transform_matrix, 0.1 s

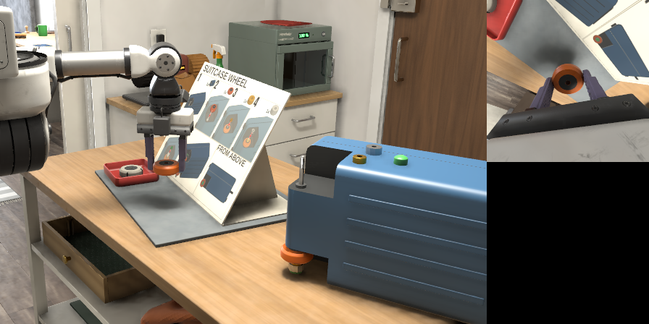R 634 230 107, 1 1 -100, 72 -69 0, 56. Camera 17 -795 519, 59 74 -32, 78 -62 2
matrix: 0.693 0.721 0.007 0.634 0.721 -0.693 0.007 0.230 0.010 0.001 -1.000 0.107; gripper: 0.056

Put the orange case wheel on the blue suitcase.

matrix: 0.693 0.720 0.005 0.640 0.720 -0.694 0.001 0.181 0.004 0.003 -1.000 0.133; gripper: 0.046
